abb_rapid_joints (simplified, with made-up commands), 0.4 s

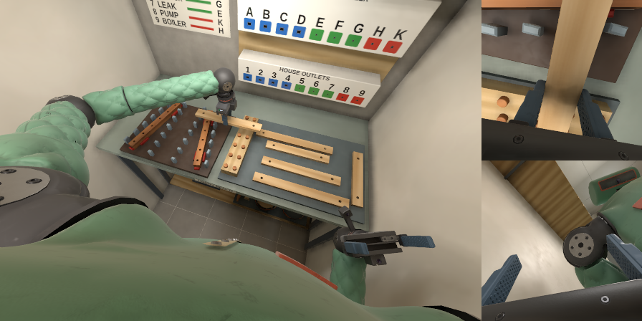R joints -33 4 0 134 0 91 21, 270 -244 1220, -19 5 98, -39 91 -12, 110. L joints 49 51 -66 106 64 -87 -41, 711 283 959, 0 -1 -100, 100 -1 0, 41. Torso joints 886. Base. Camera 123 25 1630, 50 16 -85, 31 -95 0
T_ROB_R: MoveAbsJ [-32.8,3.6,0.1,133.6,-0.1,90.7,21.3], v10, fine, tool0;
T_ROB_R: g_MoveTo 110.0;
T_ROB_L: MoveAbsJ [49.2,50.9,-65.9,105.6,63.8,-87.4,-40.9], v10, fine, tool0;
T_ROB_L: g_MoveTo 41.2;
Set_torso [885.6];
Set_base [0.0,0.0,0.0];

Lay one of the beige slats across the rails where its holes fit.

T_ROB_R: MoveAbsJ [-32.8,3.6,0.1,133.5,0.0,90.7,21.4], v10, fine, tool0;
T_ROB_L: MoveAbsJ [45.9,61.5,-63.4,106.6,67.3,-82.8,-48.9], v300, fine, tool0;
T_ROB_L: g_MoveTo 31.2;
